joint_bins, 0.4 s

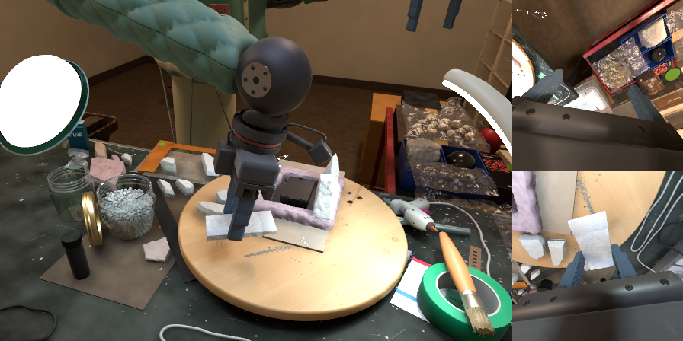R joints 102 36 -114 69 -84 87 -41, 965 -366 865, -6 -21 -97, 95 -31 1, 46. L joints 108 47 -93 104 104 -97 58, 756 214 1070, 0 0 -100, 0 100 0, 110. Torso joints 544. Camera 1339 -540 1189, -75 42 -51, 47 88 3

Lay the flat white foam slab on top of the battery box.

135 131 126 152 121 121 92 107 128 128 128 128 128 128 128 255 128
